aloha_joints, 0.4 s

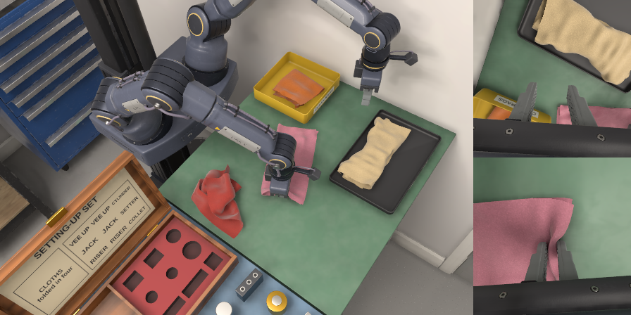R joints -18 55 -7 82 -14 50 -1, 535 -70 14, -2 6 -100, 42 -91 -6, 13. L joints -4 44 -5 61 -17 76 27, 598 248 162, 0 0 -100, 39 -92 0, 40. Torso joints 525. Camera 889 -548 1091, -41 38 -83, 78 62 -10
[-0.070, 0.761, -0.095, 1.065, -0.293, 1.326, 0.476, 0.36, -0.309, 0.955, -0.115, 1.426, -0.246, 0.868, -0.021, 0.12, 0.525]

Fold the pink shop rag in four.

[-0.070, 0.761, -0.095, 1.064, -0.293, 1.326, 0.476, 0.36, -0.317, 0.958, -0.114, 1.429, -0.246, 0.867, -0.017, 0.08, 0.525]
